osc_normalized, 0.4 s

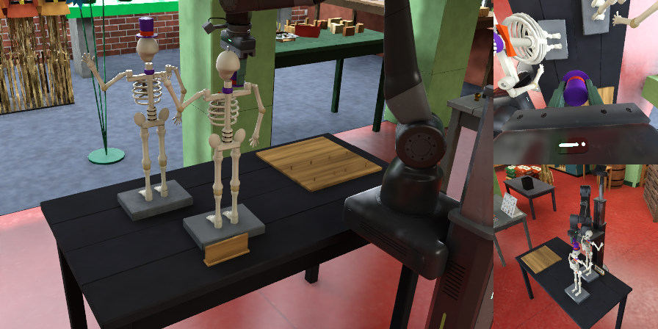R 494 264 424, 6 -1 -100, 100 -6 6, 37. Base. Camera -625 1006 814, 73 -52 -44, -56 -83 3

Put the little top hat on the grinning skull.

[-0.108, 0.264, 0.542, 0.045, -0.066, -0.024, 0.49, 0.000, 0.000, 0.000]
